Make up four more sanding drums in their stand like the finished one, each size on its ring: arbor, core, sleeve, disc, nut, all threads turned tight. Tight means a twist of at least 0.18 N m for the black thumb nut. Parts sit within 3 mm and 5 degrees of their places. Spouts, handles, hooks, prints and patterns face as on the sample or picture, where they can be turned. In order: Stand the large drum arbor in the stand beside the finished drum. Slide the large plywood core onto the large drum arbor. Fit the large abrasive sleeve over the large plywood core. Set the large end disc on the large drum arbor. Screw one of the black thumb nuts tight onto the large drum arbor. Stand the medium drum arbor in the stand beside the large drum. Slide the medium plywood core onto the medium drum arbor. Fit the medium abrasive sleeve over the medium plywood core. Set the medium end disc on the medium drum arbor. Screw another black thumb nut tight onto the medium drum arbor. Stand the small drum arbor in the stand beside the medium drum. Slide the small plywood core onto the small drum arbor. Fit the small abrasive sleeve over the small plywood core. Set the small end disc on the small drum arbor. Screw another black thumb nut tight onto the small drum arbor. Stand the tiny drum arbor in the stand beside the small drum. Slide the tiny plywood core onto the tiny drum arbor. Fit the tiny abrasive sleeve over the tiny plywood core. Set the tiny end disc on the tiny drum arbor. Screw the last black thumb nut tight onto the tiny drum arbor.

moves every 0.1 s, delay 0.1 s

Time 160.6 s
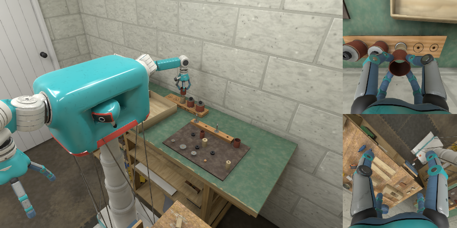C535 R407611325495600493568509573126t500427623i572500623m500572623r428500623e335573326 L519686598499600499400499495038t500526622i526500622m500474623r475500623e450632568

L499510498
L499506498
L499503498
L499502498
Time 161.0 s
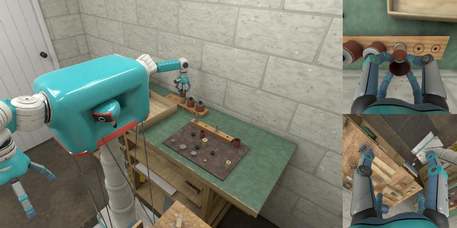C535 R407611325495600493568509573126t500427623i572500623m500572623r428500623e335573326 L519691599499600500400499495038t500526622i526500622m500474623r475500623e450634567

hold
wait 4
L499501498
L499502499
L499503499
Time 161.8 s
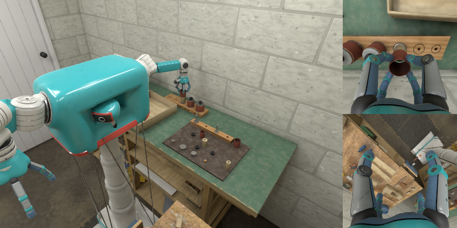C535 R407611325495600493568509573126t500427623i572500623m500572623r428500623e335573326 L519692599499600500400499495038t500526622i526500622m500474623r475500623e450634567

L499503498
L499504498
L498505498
L498505498
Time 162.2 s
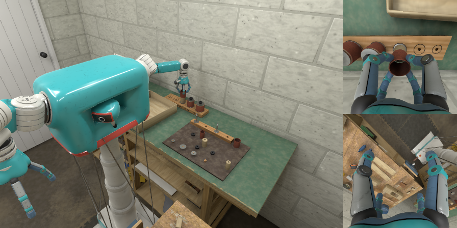C535 R407611325495600493568509573126t500427623i572500623m500572623r428500623e335573326 L519693599499600500400499495038t500526622i526500622m500474623r475500623e451635567

L499505498
hold
hold
hold
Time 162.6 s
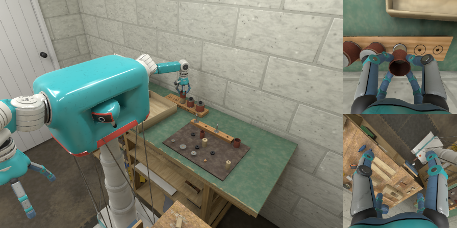C535 R407611325495600493568509573126t500427623i572500623m500572623r428500623e335573326 L519694599499600500400499495038t500526622i526500622m500474622r475500623e451635566

L499510498
L499518498
L498524498
L498525498
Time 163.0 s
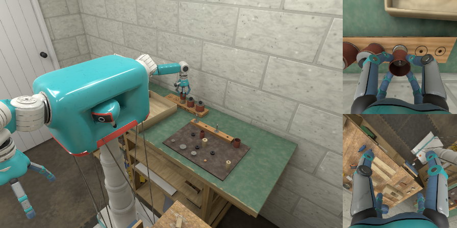C535 R407611325495600493568509573126t500427623i572500623m500572623r428500623e335573326 L519699599499600500400499495038t500525622i526500622m500474622r475500623e451637566

L498520498
L499514498
L499509498
hold
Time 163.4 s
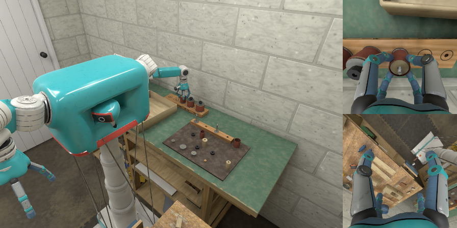C535 R407611325495600493568509573126t500427623i572500623m500572623r428500623e335573326 L519705599499600500400499495038t500525622i526500622m500474622r475500623e453640564

L498504498
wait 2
L498502498t500493498i490500497m500510497r510500497
L498500498t500499500i499500500m500501500r501500500
Lt500502500i501500500m500499500r499500500
L499499498t500503500i502500500m500498500r498500500
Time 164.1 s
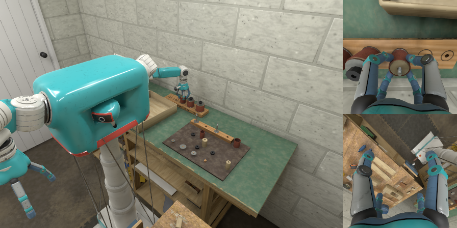C535 R407611325495600493568509573126t500427623i572500623m500572623r428500623e335573326 L519705599499600500400499495040t500526623i527500623m500473623r474500623e453640564

L499489498t500504500i503500500m500497500r497500500
L499477496t500505500i505500500m500495500r494500500
L500472485m500495500r494500500
L502474470
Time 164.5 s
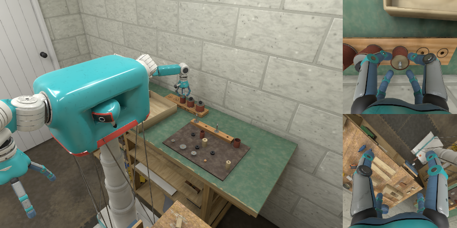C535 R407611325495600493568509573126t500427623i572500623m500572623r428500623e335573326 L519699598499600500400499495049t500531623i531500623m500469623r470500623e451638565

L503482457t500501500
L504491449t500501500
L503497446
L502500445
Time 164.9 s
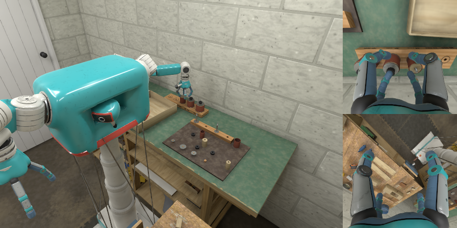C535 R407611325495600493568509573126t500427623i572500623m500572623r428500623e335573326 L521692579499600501400500495053t500533623i533500623m500467623r467500623e448638565

L501501445
L500502445
L500502445e516520491
L499502445
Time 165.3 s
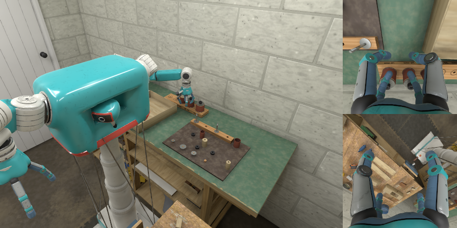C535 R407611325495600493568509573126t500427623i572500623m500572623r428500623e335573326 L522692556500600501400500495053t500533623i533500623m500467623r466500623e448643561

L498502445e520511495
L497502445e522502502
L496502445e527498505
L495503445e531498505
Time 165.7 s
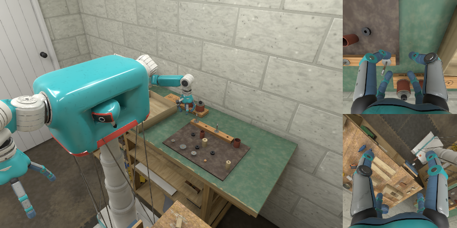C535 R407611325495600493568509573126t500427623i572500623m500572623r428500623e335573326 L522693532500600501400500495053t500533623i533500623m500467623r466500623e454649559

L495502446e536495505
L494502446e543491505
L493503446e544496498
L491504445e544502490
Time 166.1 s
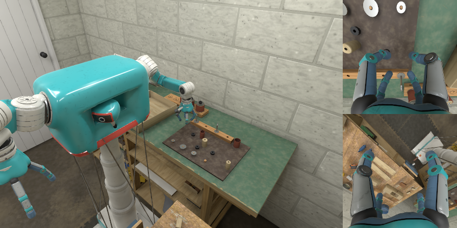C535 R407611325495600493568509573126t500427623i572500623m500572623r428500623e335573326 L520694509500600501400500495053t500534623i533500623m500467623r466500623e469647561

L490506444e544506484
L490509447e538510479
L490512453e525516476
L491514461e511517478
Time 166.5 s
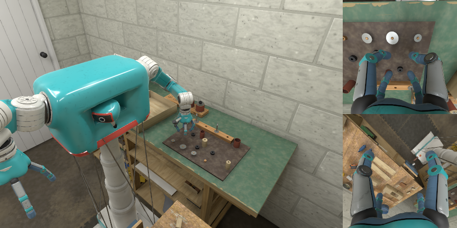C535 R407611325495600493568509573126t500427623i572500623m500572623r428500623e335573326 L517696486501600501400501495053t500534623i533500623m500467623r466500623e490651552

L493515475
L496514487
L497510495500500501500
L498506498
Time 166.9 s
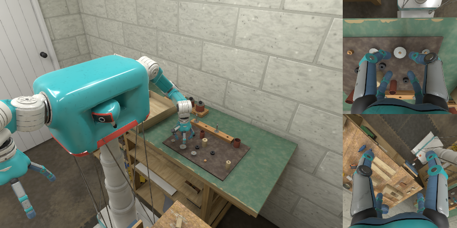C535 R407611325495600493568509573126t500427623i572500623m500572623r428500623e335573326 L515702477500600500400500495053t500534623i533500623m500467623r466500623e493659542

L498504498
hold
hold
hold
L498513499
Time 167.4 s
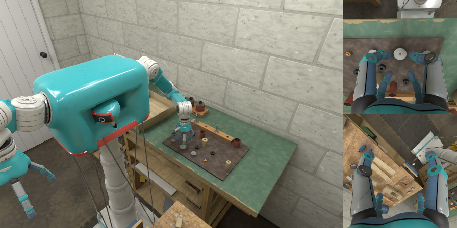C535 R407611325495600493568509573126t500427623i572500623m500572623r428500623e335573326 L515703476499600500400499495053t500534623i533500623m500467623r466500623e493660542

L498526498
L498530498
L498526499
L498519499
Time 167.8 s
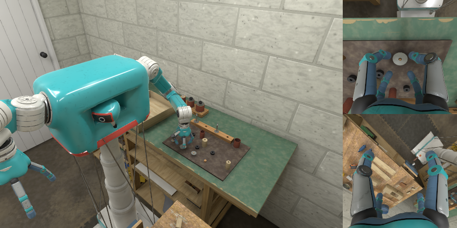C535 R407611325495600493568509573126t500427623i572500623m500572623r428500623e335573326 L515712476499600500400499495053t500534623i533500623m500467623r466500623e490661542

L498512498
L498507498
hold
L499502499
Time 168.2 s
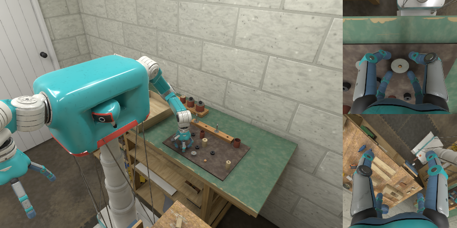C535 R407611325495600493568509573126t500427623i572500623m500572623r428500623e335573326 L514718476499600500400499495053t500534623i533500623m500467623r466500623e488662541

hold
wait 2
Lt500496500i496500500m500505500r505500500
hold
Lt500496500i496500500r505500500
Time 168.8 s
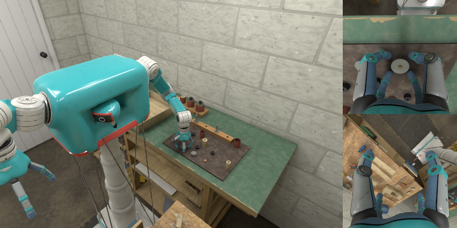C535 R407611325495600493568509573126t500427623i572500623m500572623r428500623e335573326 L515718476499600500400499495053t500533623i533500623m500467623r467500623e488662541

Lt500496500i496500500m500505500r505500500
Lt500496500i496500500m500505500r505500500
Lt500496500i496500500r505500500
Lt500496500i496500500m500505500r505500500
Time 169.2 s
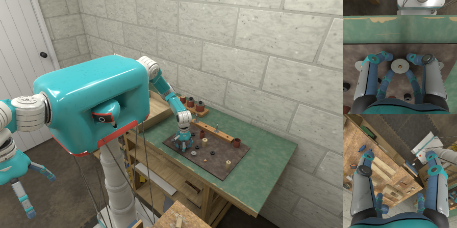C535 R407611325495600493568509573126t500427623i572500623m500572623r428500623e335573326 L515718476499600500400499495041t500527623i528500623m500473623r473500623e488662541

Lt500496500i496500500m500500501r501500499
Lt500501500i496500500m500499500r500500499
Lt500499500i498500500m500504499r505500499
Lt500496498i494500497m500511496r511500497
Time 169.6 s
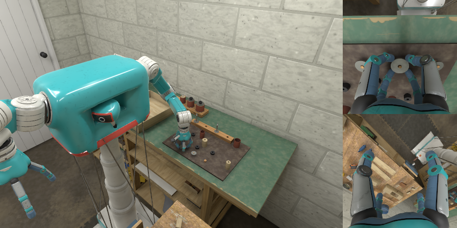C535 R407611325495600493568509573126t500427623i572500623m500572623r428500623e335573326 L515718476499600500400499495038t500525623i524500623m500474624r474500623e488662541

Lt500496499i495500498m500508498r508500498
L498494499t500496498i494500497m500507497r508500497
L498482500t500496499i494500498r509500497
L499472509
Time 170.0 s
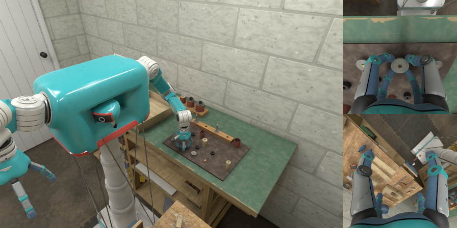C535 R407611325495600493568509573126t500427623i572500623m500572623r428500623e335573326 L515716476499600500400499495035t500524623i524500623m500476623r476500623e488662541

L499467522m500507498
L499469534
L499476542
L499483547t500495498i493500497m500508497
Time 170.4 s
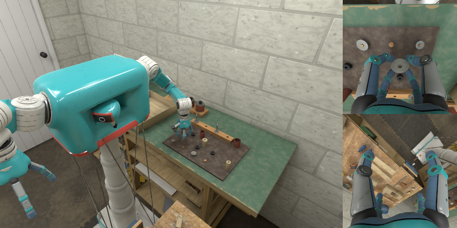C535 R407611325495600493568509573126t500427623i572500623m500572623r428500623e335573326 L515704486499600500400499495035t500524623i524500623m500476623r476500623e488653551

L500489550t500494498i492500497m500509497r511500496
L501493550i491500497m500510497r512500496
L501495550t500496499i494500499m501507498r509500497
L501495551
